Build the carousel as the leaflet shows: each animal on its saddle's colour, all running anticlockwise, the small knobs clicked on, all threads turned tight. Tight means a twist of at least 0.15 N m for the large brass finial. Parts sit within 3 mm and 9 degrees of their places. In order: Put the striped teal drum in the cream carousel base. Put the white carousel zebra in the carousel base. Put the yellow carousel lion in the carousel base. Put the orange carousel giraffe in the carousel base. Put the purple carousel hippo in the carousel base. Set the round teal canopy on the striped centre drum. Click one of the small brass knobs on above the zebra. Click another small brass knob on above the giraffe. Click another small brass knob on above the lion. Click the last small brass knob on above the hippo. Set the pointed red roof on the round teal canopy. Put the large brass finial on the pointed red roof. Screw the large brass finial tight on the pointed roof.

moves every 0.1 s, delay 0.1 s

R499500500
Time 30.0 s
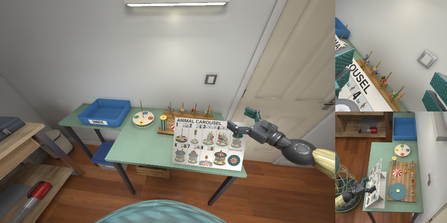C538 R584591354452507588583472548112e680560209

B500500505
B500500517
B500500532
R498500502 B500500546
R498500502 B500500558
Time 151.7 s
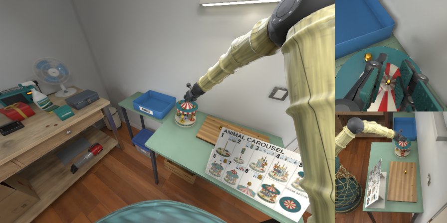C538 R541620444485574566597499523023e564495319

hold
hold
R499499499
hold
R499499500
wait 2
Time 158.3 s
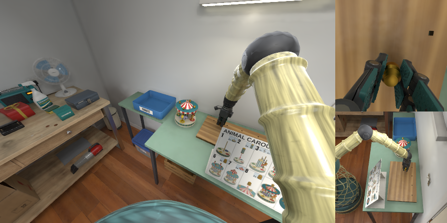C538 R607655411501600500572499570023e566516332

R473474512499482500500
R470475513499482500500
R470477514500482500500
R469476514500482501500
R469477513500482501500
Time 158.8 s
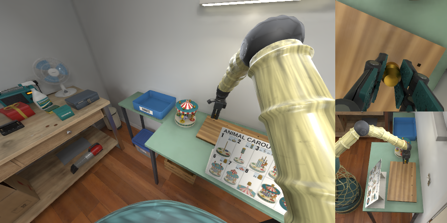C538 R592641418502600500544500590023e560509329

R469477514500482500500
R469476514500482500500
R468476514500482500500
R468476514500482500500
R469476514500482501500
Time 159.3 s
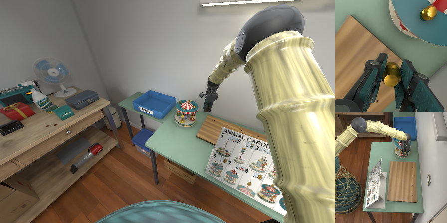C538 R576629426501600500511500599023e554506327

R468476514500482501500
R468476514500483500500
R468476514500482500500
R467476515500482501500
R469478515500482500500
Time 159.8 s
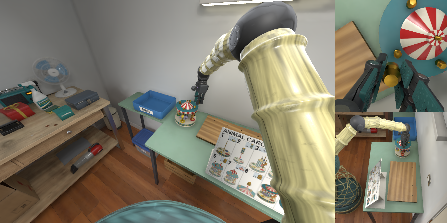C538 R558616434501600500478501598023e550505326

R470482513500482500500
R471487512500482500500e498507505
R476496511500483500500e500510507
R483506508500485501500e500512508
R490513505500489501500
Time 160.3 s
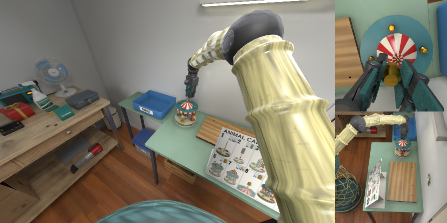C538 R543608441502600499447501585023e547508329

R496513502500494500500
R499508500
hold
hold
hold
R501502500
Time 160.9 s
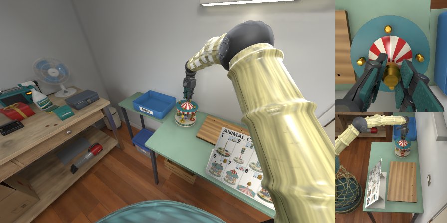C538 R540613442501600499438501579023e547512331

R502504500501499501500
R501505499
R500504499500500500500
R499504500
R499505500
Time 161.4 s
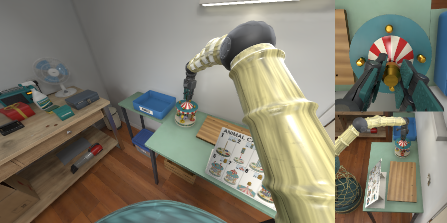C538 R541615442501600500438500578023e547513331

R500505500
R500499500
hold
hold
hold
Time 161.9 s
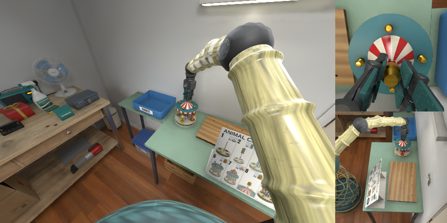C538 R541616442501600500438501578023e547513331

hold
hold
hold
hold
R501499500
hold
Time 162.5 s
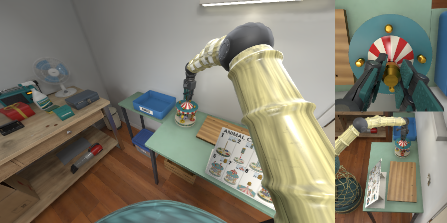C538 R541616442501600500438501578023e547513331

R500500499
R499502499
R499503500
R500504500
R500504500
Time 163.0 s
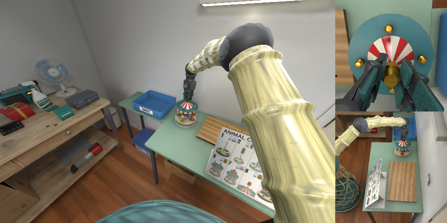C538 R541617442501600500438501578023e547513331

R500504500
R500499500
hold
hold
hold
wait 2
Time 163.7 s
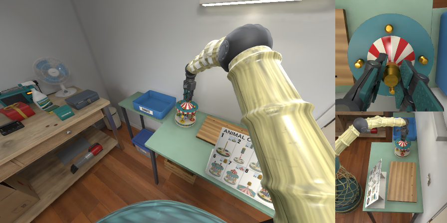C538 R541617442501600500438501578023e547513332

R500499500500491500500
R500499500500479500500
R500499500500466500500
R500499500500453500500
R500499500500447501500
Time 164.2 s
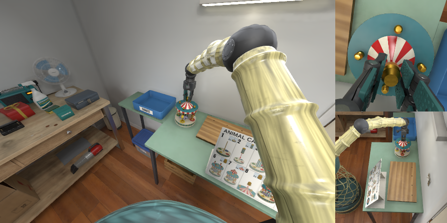C538 R541617442501600500415501553025e550514332

R500499500500445501500
R500499500500445500500
R500499500501447500500
R500499500501447501500
R500499499500448501500e524508502
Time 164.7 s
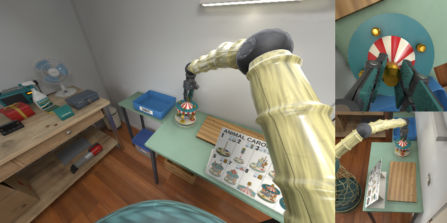C538 R541618442501600500409501459024e562516332

R500499500500448500500
R500499500500447500500
R500499500500447500500
R500499500501447501500
R500499500500448501500e520511502
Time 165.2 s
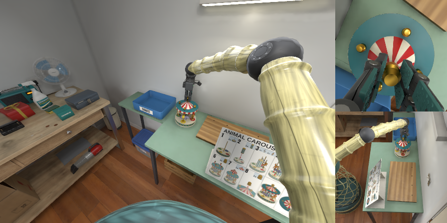C538 R541617442501600500479500402024e572520333

R500499500500447500500
R500499500500448500500
R499499500500448500500
R499499500500449501500e515512501
R500499500500448501500
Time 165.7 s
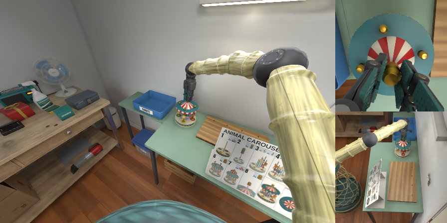C538 R541618442501600499574499432024e582527334

R500499500501448500500
R500499500501450500500e512510501
R499500499500458500500
R499500499500471500500
R499500499500484500500
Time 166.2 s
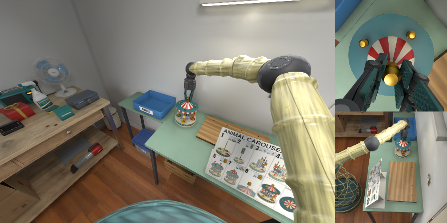C538 R541617442501600500600499499024e586531335

hold
hold
R499500500499499500500
R499500500499506500500
R499500499500515500500
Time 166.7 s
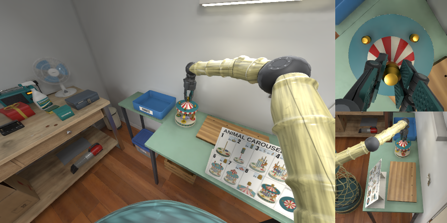C538 R541617442501600500600499504023e586531335

R499500499500525500500
R499501499499532500500
R499501500499535500500
R499501500499535500500
R499501499500535501500
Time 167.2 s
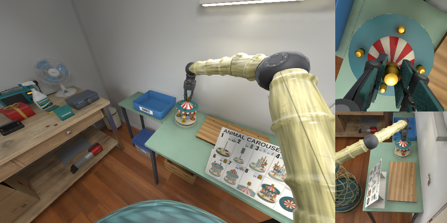C538 R541617443501600500587499450023e582527335

R499501499500535501500
R499501499499535501500
R499502500499535501500
R499502500499535500500
R499501499500536500500
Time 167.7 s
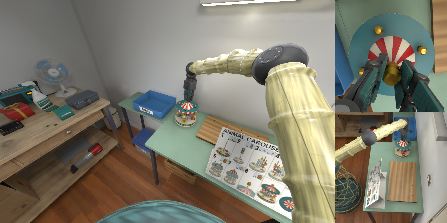C538 R541617443501600500545500411023e578524334

R499502499500536501500
R499502499499535501500
R499502499499535501500
R499502499500536501500
R499502499500535500500
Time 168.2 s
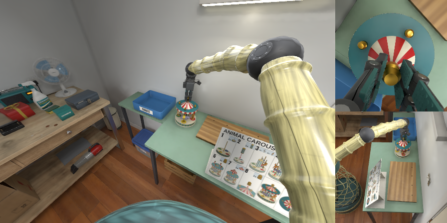C538 R541617442501600500474500403023e570519333

R499502499499535501500
R499502499500535501500
R499502499500536500500
R498503499499536501500
R498502499499535501500
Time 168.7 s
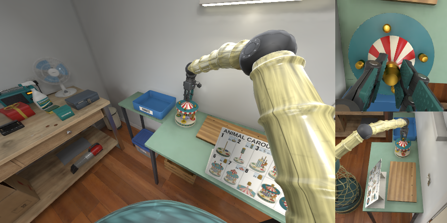C538 R541617442501600500425500434023e564516333

R498502499500535501500
R499502499500535501500
R498502499499535501500
R498502499499536501500
R498502499500536501500
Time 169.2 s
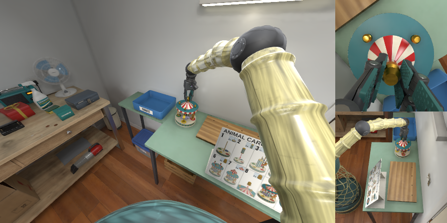C538 R541617442501600500400501494023e556514332

R498502499500535501500
R498502499500535501500
R498502499500535501500
R498502499500535501500
R498501499500535501500
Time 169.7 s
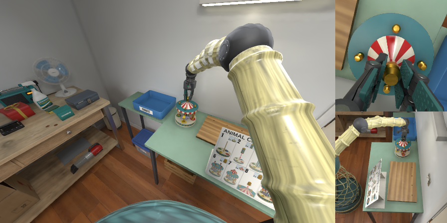C538 R541617442501600500417500556023e547513331

R498501499500535501500
R498501499500535501500
R498500499500532501500
R498500499500527500500e495500500
R498500499500516500500
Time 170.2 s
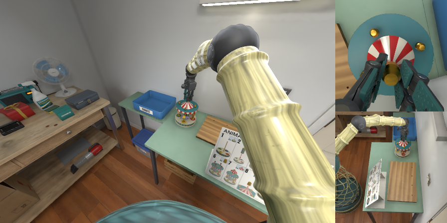C538 R541617442501600500465500594023e539513331

hold
hold
R499499500500499500500
hold
hold
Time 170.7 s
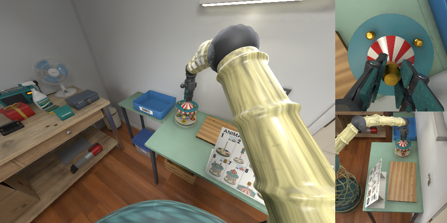C538 R541617442501600500474500596023e539514331

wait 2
R500499500500499500500
hold
R500499500500499500500
hold
R499500500500500500511
R498500499500498500500e504499500
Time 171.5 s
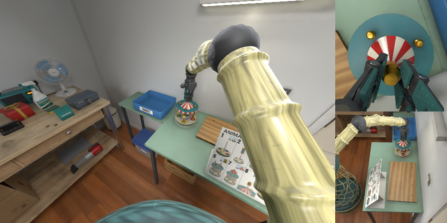C538 R541617442501600500472500596023e540514331

R498500499500489500500e517498501
R500500500500470500500e536499502
R501499500500454500500
R501499500500448501500
R498500500500447500500e526505502
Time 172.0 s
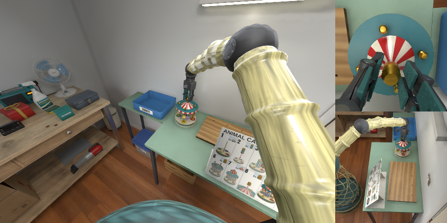C538 R541617442501600500429501571035e550513332

R498500500500448500500
R501500500500448500500
R502499500500447500500
R499500499500447500500
R499500500500447500500
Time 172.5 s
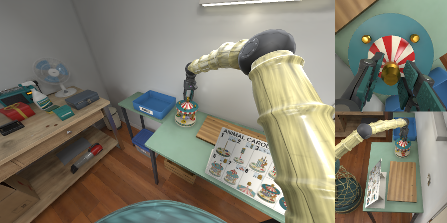C538 R541617442501600500402501480035e563516333

R500500500500448500500
R501499500500447500500e522511503
R500500499500448500500
R500500500500448500500
R499500500500447500500
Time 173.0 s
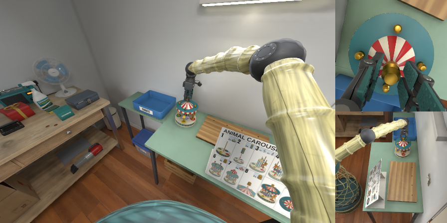C538 R541617442501600500462500407035e574521333

R499500500500447500500
R500500500500447500500
R500500499500448500500e515512502
R500500500500447500500
R501500500500448500500
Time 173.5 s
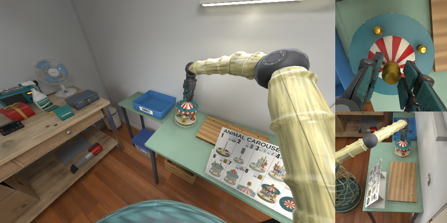C538 R541617442501600500556499417035e581526334

R500500500500447500500
R500499500500447500500e513512501
R500500499500451500500
R500501499500460500500
R499500500500474500478
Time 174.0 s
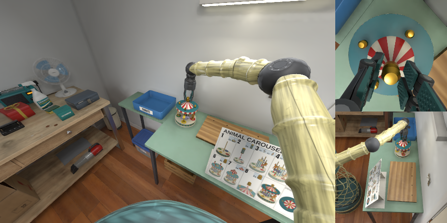C538 R541617442501600500600499497035e588533335

R499499500500495500500
R500500500500516500500e499499500
R500500500500536500500
R500500500500549500500
R499500500500555500500
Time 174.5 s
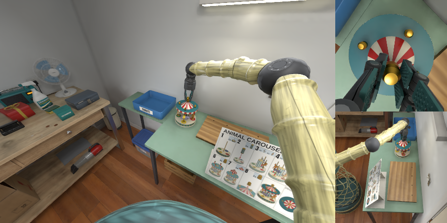C538 R541617442501600500594499467023e586531335

R499500500500556500500e489489498
R499500500500555500500
R499500500500554500500
R499500500500554500500
R499500500500555500500e487490498
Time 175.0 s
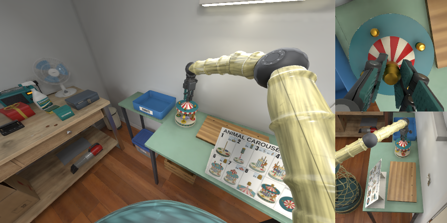C538 R541617442501600500530499405023e581526334

R499500500500555500500
R499500500500555500500
R499500500500555500500
R499500500500554500500
R499500500500555500500e483491498
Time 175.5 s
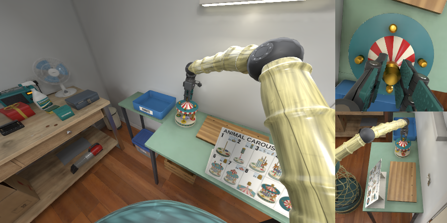C538 R541617442501600499434500425023e572520334

R499500500500555500500
R499500500500555500500
R499501500500555500500
R499501500500555500500
R499501500500554500500
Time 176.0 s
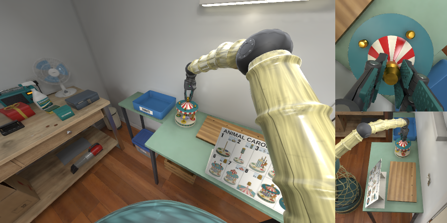C538 R541617443501600499402501518023e561516333

R499501500500555500500e480496498
R499501500500552500500
R499501500500542500500
R499501500500528500500
R499501500500514500500
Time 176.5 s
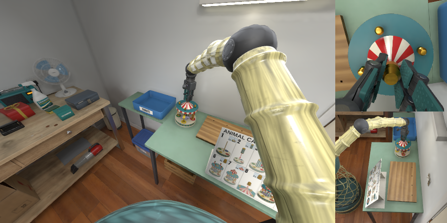C538 R541617442501600500452501588023e550514332

hold
hold
R499501500500499500511
R499501500500495500500
R499501500500486500500
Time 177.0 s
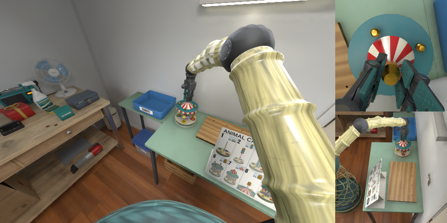C538 R541618442501600499456501590035e549514332

R500499500500468500500
R501499499500453500500
R501499500500447500500
R500500500500446500500
R500499500500447500500e526506502
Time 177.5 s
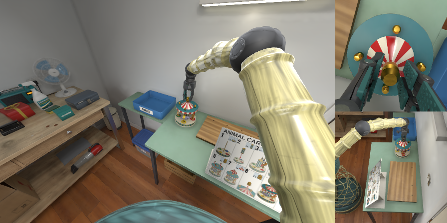C538 R541617442501600500408501539034e556515332

R500500499500446500500
R500500500500446501500
R500500500500446500500
R500499500500446500500
R499500499500446500500
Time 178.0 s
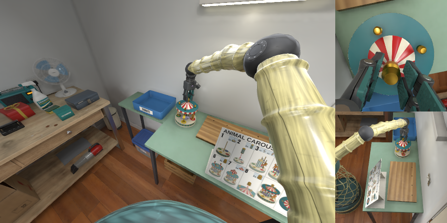C538 R541618442501600500418501443034e568518333

R501499500500446500500
R500500500500447500500e519512502
R500500500500447500500
R500500500500446500500
R500499500500446500500
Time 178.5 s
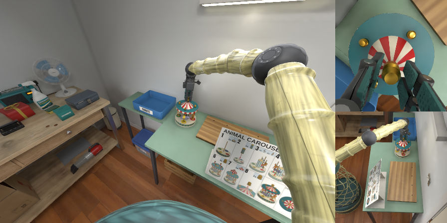C538 R541617442501600500515500401034e579525334

R499500500500445500500
R500500500500446500500e515514502
R500500499500449500500
R500501500500458500500
R500499500500474500478
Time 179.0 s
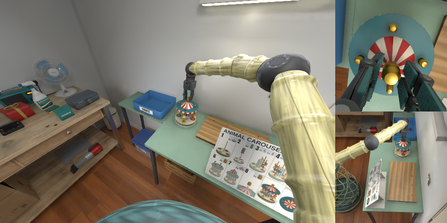C538 R541617442501600500585499448034e585530335

R499500500500495500500
R499500500500516500500
R500500500500536500500e494494499
R500501500500549500500
R500501500500554500500
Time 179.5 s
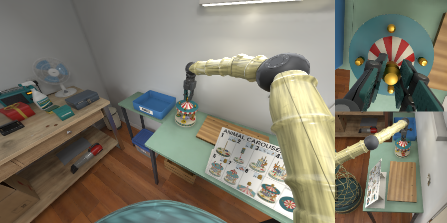C538 R541617442501600500572499431023e584529335

R499501500500555500500
R499501500500555500500e486489498
R499501500500555500500
R499501500500555500500
R499501500500556500500
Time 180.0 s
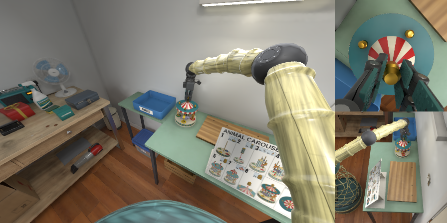C538 R541617443500600500468500405023e575522334

R499501500500555500500e484490498
R499501500500554500500
R499501500500554500500
R499501500499554500500
R499501500499555500500e480494499
